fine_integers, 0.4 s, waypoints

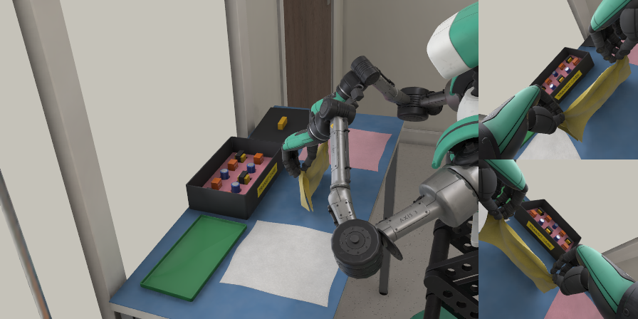R 485 -92 135, 2 1 -100, 98 22 2, 0, tips 15 44 122, 24 53 125, 3 50 124, -13 48 122, -27 49 110. L 490 92 136, 3 0 -100, -96 27 -3, 0, tips 17 -44 123, 17 -57 126, 4 -50 123, -12 -48 122, -27 -50 109. Base. Camera 112 1230 849, 38 -78 -49, -92 -39 -8
48473,-9202,13508,19601,24425,328,0,1524,4355,12185,2426,5280,12481,342,5007,12388,-1258,4766,12202,-2743,4902,10957,49031,9173,13591,-18858,24845,-312,0,1679,-4423,12261,1658,-5696,12582,406,-5041,12341,-1235,-4761,12186,-2721,-4963,10938,0,0,0

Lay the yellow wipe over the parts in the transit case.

52515,-7421,16210,19321,24110,1143,0,1852,6605,11026,1988,3758,11771,418,4465,12114,-1256,4824,12199,-2721,4988,10956,53045,10990,16455,-18593,24517,-1106,24,1896,-6771,11047,1937,-3754,11788,481,-4694,12130,-1235,-4754,12187,-2753,-5010,10939,19,-2,0
